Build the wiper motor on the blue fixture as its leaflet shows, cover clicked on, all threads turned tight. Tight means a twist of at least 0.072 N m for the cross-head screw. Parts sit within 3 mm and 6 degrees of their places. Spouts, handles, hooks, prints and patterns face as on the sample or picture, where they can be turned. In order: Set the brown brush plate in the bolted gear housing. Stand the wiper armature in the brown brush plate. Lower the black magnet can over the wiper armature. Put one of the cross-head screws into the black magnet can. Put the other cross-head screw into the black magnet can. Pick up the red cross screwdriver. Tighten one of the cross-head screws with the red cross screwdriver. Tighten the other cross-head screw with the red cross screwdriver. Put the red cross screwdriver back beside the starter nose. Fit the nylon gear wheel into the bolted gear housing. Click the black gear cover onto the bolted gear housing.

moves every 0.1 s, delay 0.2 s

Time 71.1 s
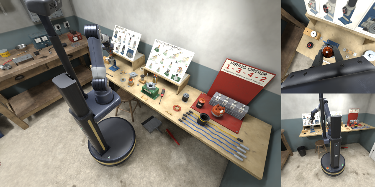C546 R418676576501587549600500499034e422583474

R501509499
R501514499
R501516498
R500516498
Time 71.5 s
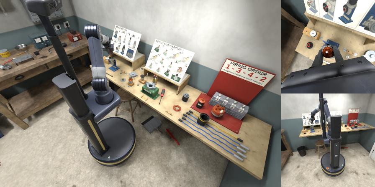C546 R418680576501587549600500499034e422584476

R500515498
R501512499
R501508499
R501505498
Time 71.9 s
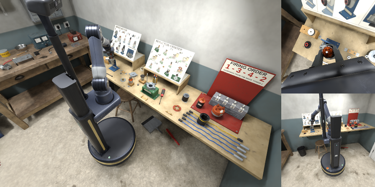C546 R418687576501587549600500499034e422585480

hold
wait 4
R501501499
R501499499
R501498499
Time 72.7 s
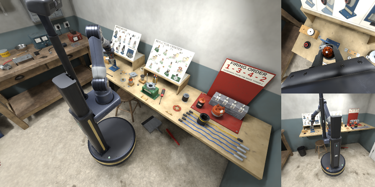C546 R418688576501587549600500499034e422585480

R501497499
R501498499
R501501499
R501503499
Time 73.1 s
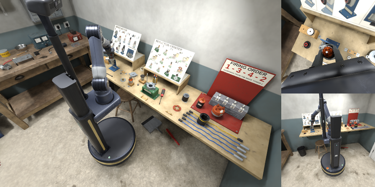C546 R418688576501587548600500499034e422585480

R501503499
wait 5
R500501498
R500499498
R500498498
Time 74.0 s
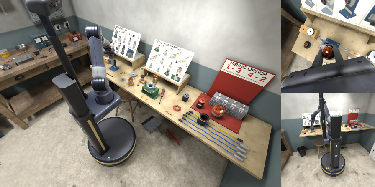C546 R418688576501587549600500499034e422585480

R500496499
R500498499
R500501498
R500503498
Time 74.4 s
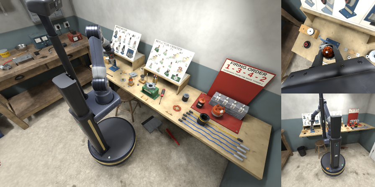C546 R418687576501587549600500499034e422585480

R500503499
hold
hold
hold
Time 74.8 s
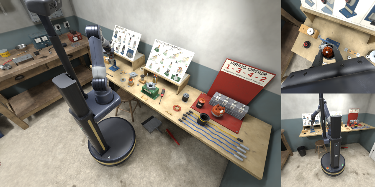C546 R418689575501587549600500499034e422586480

R500500499500500500518
hold
hold
R501499499
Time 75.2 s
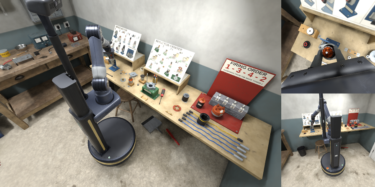C546 R417689575501587549600499499048e422586481

hold
hold
R500494496
R500487492
R501478486
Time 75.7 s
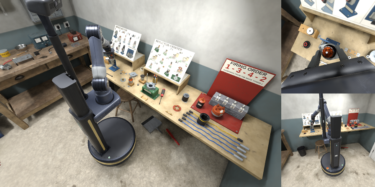C546 R417689575501587549600500499052e422586481

R503472479
R508469468499502500500
R516470459499504500504
R526475455498506501500
